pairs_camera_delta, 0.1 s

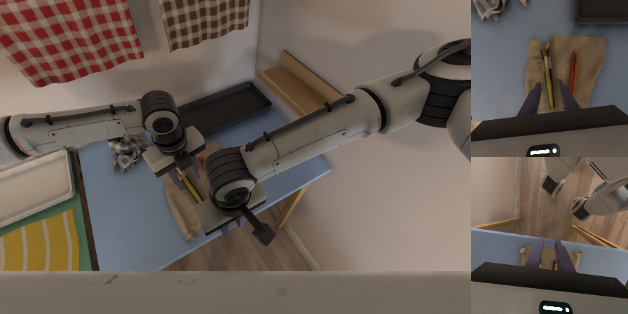R -8 169 507, 0 56 83, -87 41 -27, 29. L -135 65 588, 0 56 83, 78 -52 35, 43. Base. Head 0 56. Camera 572, 0 -56 -83

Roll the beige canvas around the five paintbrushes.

R: position x=+0 y=+0 z=+0 | L: position x=-3 y=+8 z=+5 rotation rx=+0.0 ry=-0.1 rz=+0.4 grip=-5 | base forward=+0 left=+0 turn_left=+0.0
